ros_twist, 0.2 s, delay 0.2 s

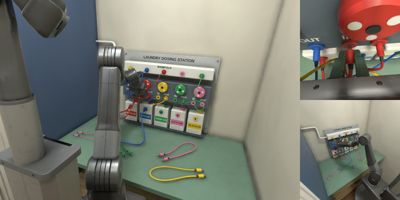R 732 147 273, 66 0 -75, 0 -100 0, 16. Base. Camera -345 -300 663, 89 31 -35, 34 -94 4

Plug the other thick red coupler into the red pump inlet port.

twist: {linear: {x: 0.048, y: 0.003, z: -0.002}, angular: {x: -0.02, y: -0.06, z: -0.01}}
gripper: {position: 0.000}
cmd_vel: {linear: {x: 0.000, y: 0.000}, angular: {z: 0.00}}
